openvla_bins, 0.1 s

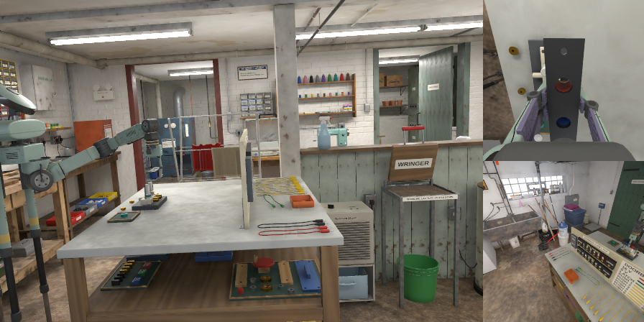R -439 67 1909, 5 99 14, 100 -5 -3, 41. Base. Camera 1316, -6 -99 -13

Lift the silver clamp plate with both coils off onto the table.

145 135 128 128 128 128 71 128 128 128
